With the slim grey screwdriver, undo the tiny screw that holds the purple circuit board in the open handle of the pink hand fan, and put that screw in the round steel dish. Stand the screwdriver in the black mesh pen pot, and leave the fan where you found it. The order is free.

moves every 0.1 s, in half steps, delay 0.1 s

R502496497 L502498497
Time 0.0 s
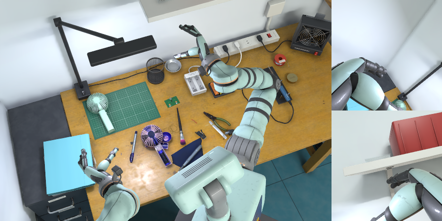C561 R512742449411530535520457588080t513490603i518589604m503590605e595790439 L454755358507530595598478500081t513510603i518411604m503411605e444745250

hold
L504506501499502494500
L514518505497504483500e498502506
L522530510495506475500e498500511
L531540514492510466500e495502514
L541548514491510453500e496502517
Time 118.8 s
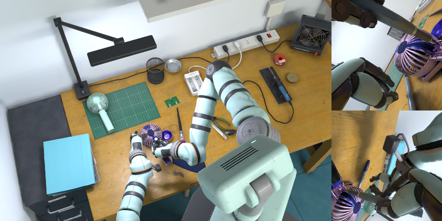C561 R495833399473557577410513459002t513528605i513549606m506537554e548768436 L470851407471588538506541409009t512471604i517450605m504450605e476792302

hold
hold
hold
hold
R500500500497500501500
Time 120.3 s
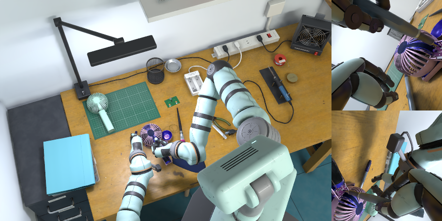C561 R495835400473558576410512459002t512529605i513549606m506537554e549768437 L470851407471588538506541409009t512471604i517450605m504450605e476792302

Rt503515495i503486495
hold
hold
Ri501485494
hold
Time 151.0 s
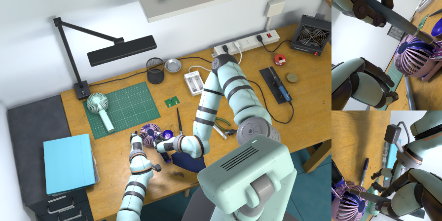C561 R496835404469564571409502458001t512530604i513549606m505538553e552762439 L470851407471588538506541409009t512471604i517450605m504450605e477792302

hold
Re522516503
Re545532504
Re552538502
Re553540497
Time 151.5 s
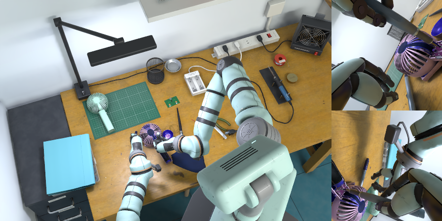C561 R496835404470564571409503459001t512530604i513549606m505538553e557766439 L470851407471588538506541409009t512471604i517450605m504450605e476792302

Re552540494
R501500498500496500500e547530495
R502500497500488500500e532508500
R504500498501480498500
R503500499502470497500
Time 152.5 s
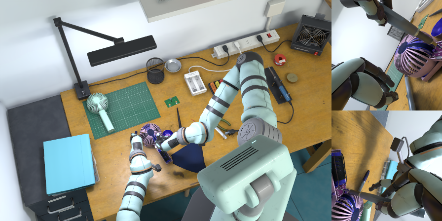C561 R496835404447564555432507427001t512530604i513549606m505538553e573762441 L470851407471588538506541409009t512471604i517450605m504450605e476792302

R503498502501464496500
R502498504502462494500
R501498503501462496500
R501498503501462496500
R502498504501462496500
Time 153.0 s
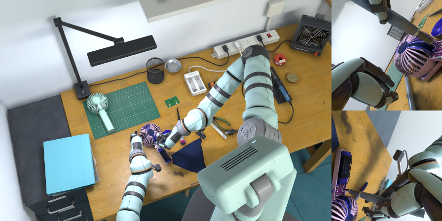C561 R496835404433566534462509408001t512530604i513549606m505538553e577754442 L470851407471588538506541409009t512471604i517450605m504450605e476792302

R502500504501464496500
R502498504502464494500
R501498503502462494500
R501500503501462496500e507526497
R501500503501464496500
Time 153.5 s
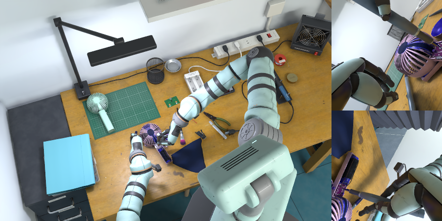C561 R496835404429569510497511401001t512530604i513549606m505538553e580755442 L470851407471588538506541409009t512471604i517450605m504450605e476792302

R499498504502464497500
R498498503502464497500
R499498502502464494500
R499498502502462494500
R499500502502462497500
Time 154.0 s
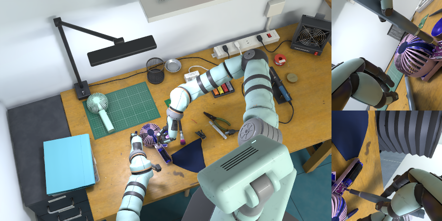C561 R496835404432572486532511406001t512530604i513549606m505538553e577759442 L470851407471588538506541409009t512471604i517450605m504450605e476792302

R497500501502464497500
R496498502502464494500
R498498503502462494500
R497498501502462497500
R497500501502464497500
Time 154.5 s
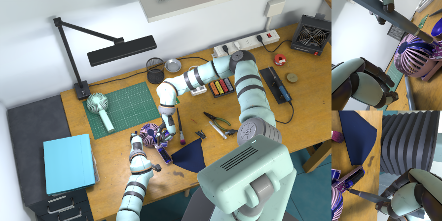C561 R496835405444575464563510423001t512530604i513550606m505538553e567761441 L470851407471588538506541409009t512471604i517450605m504450605e476792302

R497498501503464495500
R497498501503462495500
R497500501502462494500
R496500499502464494500
R496498499502464497500
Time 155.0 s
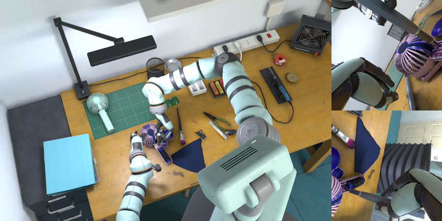C561 R496835405463577448586508450001t512530604i513550606m505538553e555761440 L470851407471588538506541409009t512471604i517450605m504450605e476792302

R496498499502462497500
R496498499503462495500
R497500498503462495500
R497500498502462497500
R497498498502464497500
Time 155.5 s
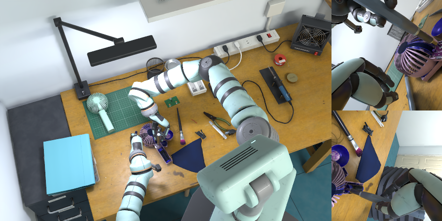C561 R496835405486579440599504483001t512530604i513550606m505538553e541760436 L470851407471588538506541409009t512471604i517450605m504450605e476792302

R497498498503464495500
R497500498503462495500
R497500498502462497500
R497500498502462497500
R498500496502462497500
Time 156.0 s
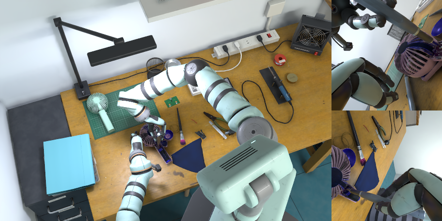C561 R495835405511579440598501518001t512530604i513550606m505538553e529758430 L470851407471588538506541409009t512471604i517450605m504450605e476792302

R498500496502466497500
R498500496502474497500
R499496497501482498500
R501494498
R502488497
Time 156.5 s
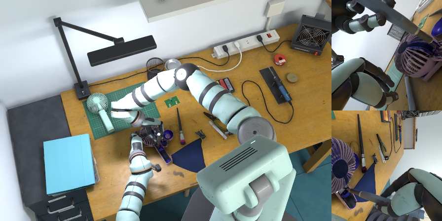C561 R495834405527579445591498541001t513530604i513549606m505538553e521756424 L470851407471588538506541409009t512471604i517450605m504450605e476792302

R502482497t502509497i502489496
R501482496t501506499i501492498
Rm500500501
Rt501507498
R502496497
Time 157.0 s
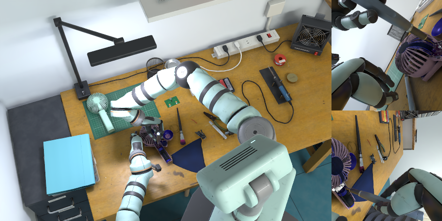C561 R495832405527579445591498542002t513528605i513549606m505538553e521754425 L470851407471588538506541409009t512471604i517450605m504450605e476792302

hold
hold
R504494498502512501500
R504494498501530503500
R507496497498550506500
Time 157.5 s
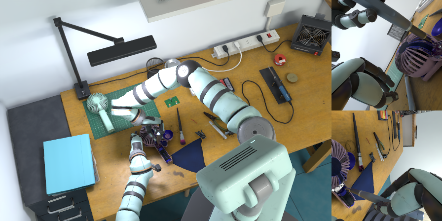C561 R495832405523580444594498535002t514528605i513549606m505538554e522754426 L470851407471588538506541409009t512471604i517450605m504450605e476792302

R510496500497566508500t500509498i502491497
R512496501496572509500t500510497i502489496
R511496498496574509500t500511496i502488495
R509496497497574508500t501513496i502487495m500500499
R508496496497574508500t501515495i502486495
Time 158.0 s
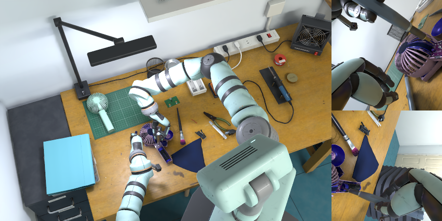C561 R496832405479579442596506472002t513528605i513548605m505538554e542758437 L470851407471588538506541409009t512471604i517450605m504450605e476792301

R507496493496576509500
R507496493498576511500i502486494
R507496493498576511500i503485494
R508496491496574509500
R507496490496574509500
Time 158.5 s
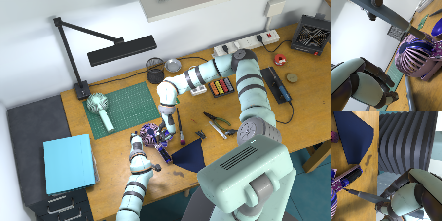C561 R496832404440575472553511416002t513529605i514548606m505538553e568759442 L470851407471588538506541409009t512471604i517450605m504450605e476792301

R505496489496574509500e559480499
R504498491498574511500e540476498
R502498489499574509500
R500496486496564509500
R499492487496556509500t504515495e454464503
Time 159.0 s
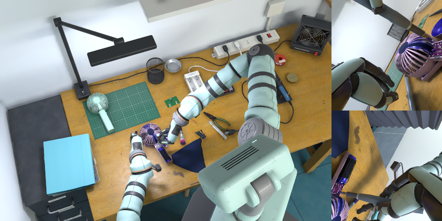C561 R497832404430569518486511402001t512529605i515548606m505538553e581752442 L470851407471588538506541409009t512471604i517450605m504450605e476792302

R498494492498554506500
R500498493500562507500
R500500490500568507500
R498500492500568507500
R498502492500562507500
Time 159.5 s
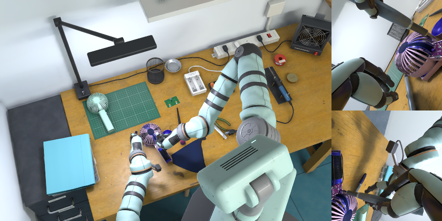C561 R496832404447565554433506426002t513529605i515548606m505538553e570752442 L470851407471588538506541409009t512471604i517450605m504450605e476792302

R498502492500550507500e469564489
R497500493501538506500
R497498493499526504500
R499498494501516503500
Rt503513496i501488495
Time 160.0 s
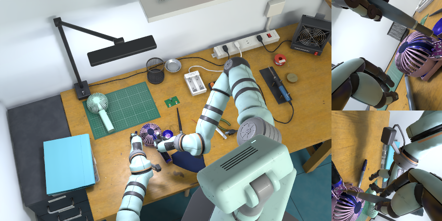C561 R496833403468564570410503456002t513529605i515548606m505538553e564768440 L470851407471588538506541409009t512471604i517450605m504450605e476792302

Rt502509497i499492497
Rt502507498i499493498
Rm500500501
hold
hold
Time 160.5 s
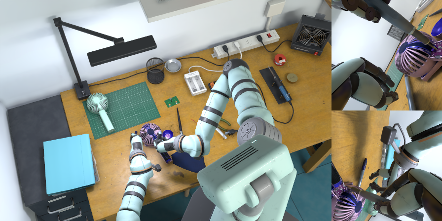C561 R496833403469563571409503458002t515528605i513549606m505538553e563769439 L470851407471588538506541409009t512471604i517450605m504450605e476792302

R502492497
R502486497
R501476496
R502464494
R501454498499502502500t499507498m500499501
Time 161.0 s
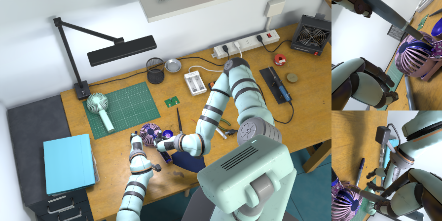C561 R496829403469563571409503458002t515528605i513549606m505538554e563768440 L470851407471588538506541409009t512471604i517450605m504450605e476792302

R500450510
R499454526498502499500
R496460541498504499500
R495472557497506501500e530438509
R492482572497506501500
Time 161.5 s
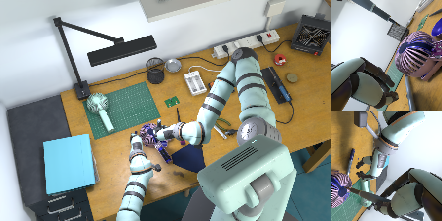C561 R496818410471565570408502460002t514529605i513549606m505537555e568757442 L470851407471588538506541409009t512471604i517450605m504450605e476792302

R492488579496506499500
R493490582496506499500
R493492582496506499500t500508498i502490497
R493492582496508499500t499507498i501492497
R492490584496508499500t500509498i502491497
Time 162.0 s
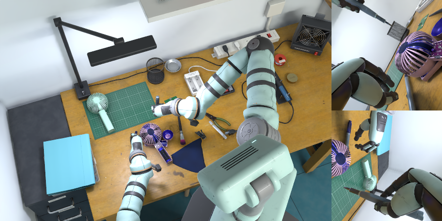C561 R494817434476568569406501466002t513528605i513549606m505537555e578744442 L470851407471588538506541409009t512471604i517450605m504450605e476792302

R492490584496506499500t500511497i501490496m500501499
R493490582496506499500t501512496i502489496
R493490582496508499500t501513495i502487495
R493492582496508499500t501514495i502486495m500500499
R493492582496506499500t501515495
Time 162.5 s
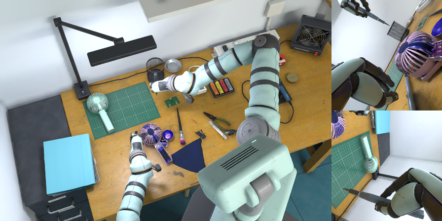C561 R492815458481572567404500473002t513529605i513549606m505538554e582739441 L470851407471588538506541409009t512471604i517450605m504450605e476792302

R494492580496506499500
R494492580496508499500i503485494e477496501
R493492582497508498500
R493492582497506498500
R493492575497506501500
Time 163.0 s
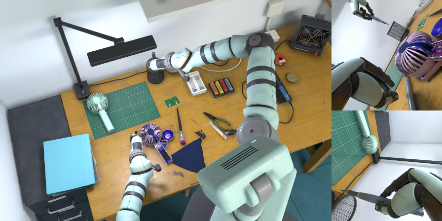C561 R491815482486575564402500479001t512529605i514549606m505538553e577738441 L470851407471588538506541409009t512471604i517450605m504450605e476792301

R494492566497506501500
R496494553498506499500
R497492539498504499500
R499492526
R499492516500502500500t504512496i501488495
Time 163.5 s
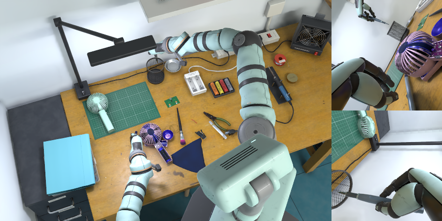C561 R489814498489577562402500483001t512529605i515548606m505538553e566736442 L470851407471588538506541409009t512471604i517450605m504450605e476792301

R502496508t503511497i500489496
Rt503507498i500493498
Rm500500501
hold
hold
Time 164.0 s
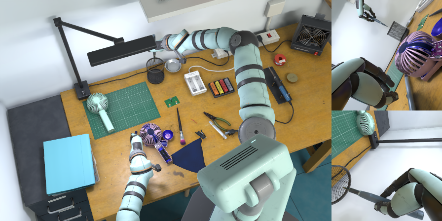C561 R489814500489577563401500484002t514529605i514549606m505538553e564736441 L470851407471588538506541409009t512471604i517450605m504450605e476792301

R501500496
R501508496
R501522498498500499500
R500536500496500499500
R501546498496500499500t500507498m500500501
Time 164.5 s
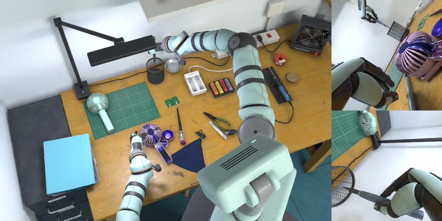C561 R489818500490578562401500484002t514529605i514549606m505538554e563738442 L470851407471588538506541409009t512471604i517450605m504450605e476792301

R501548498496500499500
R501546498496500499500
R501546498496500499500t500508498i501491497
R501542498t500507498i501492497
R499534497498500499500t500508498i501491497
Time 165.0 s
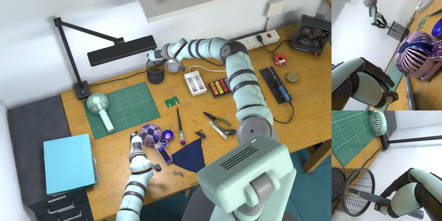C561 R489833501490581558401500484002t514528605i513549606m505538555e558749442 L470851407471588538506541409009t512471604i517450605m504450605e476792301

R501528498498500499500t500508498i501493498
R501522498498500499500
R501514496
R502506497t500507498i501492497
R502500497
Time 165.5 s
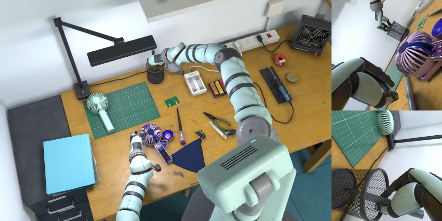C561 R489840501491582556401500483002t513529605i513550606m506538555e555756440 L470851407471588538506541409009t512471604i517450605m504450605e476792301

hold
hold
hold
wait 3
Rt500505499i501495499
Rt500502500i500498500
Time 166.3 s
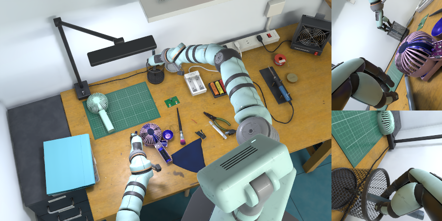C561 R489841501491582556401500483002t513528605i513549606m506538555e555757440 L470851407471588538506541409009t512471604i517450605m504450605e476792301

Rt500499500i500501500
Rt500499500
Rt500498499i500502499
Rt500498500i499503500
Rt500495500i499506500m500500501
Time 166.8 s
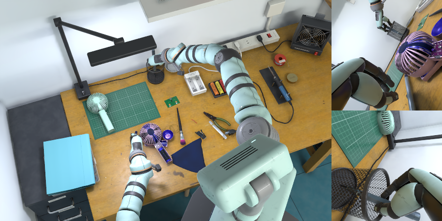C561 R489841501491582556401500483005t513526605i513551605m506538555e555757440 L470851407471588538506541409009t512471604i517450605m504450605e476792301

Rt500496500m500499503
Ri500503500
Rm500500502
Rm500500502
hold
Rm500500502
Rm500500502
hold
Rm500500502
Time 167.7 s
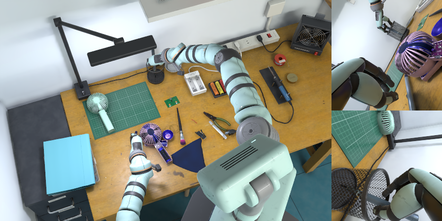C561 R489840501491582556401500483012t513522605i513557606m506537560e555757440 L470851407471588538506541409009t512471604i517450605m504450605e476792301

hold
R501494496
R501486491m500500501
R505478486
R508464474
R510456461499498502500
R515460445497496501500
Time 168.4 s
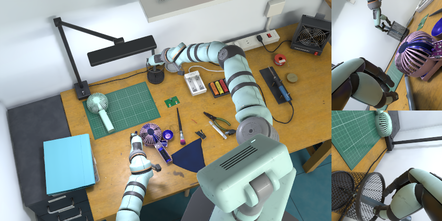C561 R489836498491582557401500484012t513522605i513557606m506537562e559752442 L470851407471588538506541409009t512471604i517450605m504450605e476792301

R519468433498494499500
R519472426500492500500
R521478423500490500500
R522484421500490500500
R521488420499490502500
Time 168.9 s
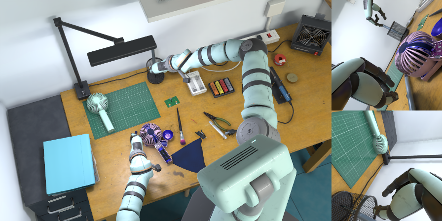C561 R493828481488582556403500478012t513522605i513557606m506537562e575746442 L470851407471588538506541409009t512471604i517450605m504450605e476792301

R518490430497490501500
R514492447498492499500
R510494463500496500500
R506496477500498500500
R503498488
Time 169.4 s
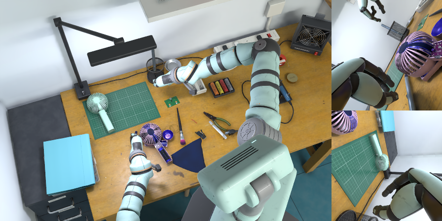C561 R497826465483582555404500471012t513522605i513557606m506537562e584744441 L470851407471588538506541409009t512471604i517450605m504450605e476792301

hold
hold
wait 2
R501494498
hold
Re498500499 L501494498e489504502
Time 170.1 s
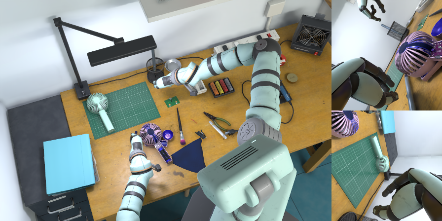C561 R497826464483582554405500470012t513522605i513557606m506537562e584744441 L470851407471588538506541409009t512471604i517450605m504450605e476792301

R502496497e500502500 Le478510500
Re503504499 Le472516498
R499492497e504506498 Le471516497
Re505508496 L499494497e470520499
Re505510496 Le470522499
